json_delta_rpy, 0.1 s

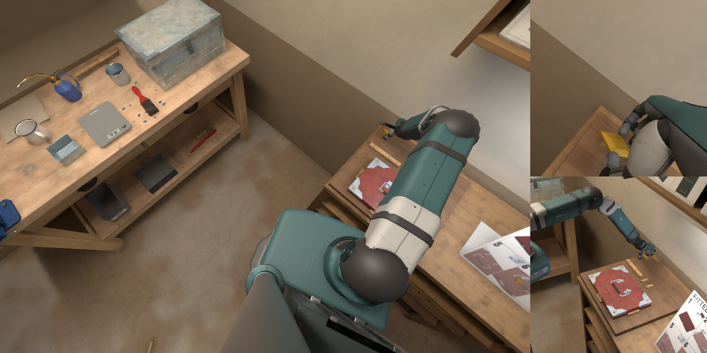R 743 -114 34, 7 11 -99, 94 -35 3, 17, tips 17 24 107, 17 68 108, 7 43 67. Camera -9 196 907, 33 15 -93, 41 -91 0

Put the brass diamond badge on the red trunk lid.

{"arm": {"grip": 0.14, "thumb": {"thumb_x": 0.4, "thumb_y": -1.3, "thumb_z": 0.0}, "middle": {"middle_x": 0.0, "middle_y": 1.0, "middle_z": 0.2}}}
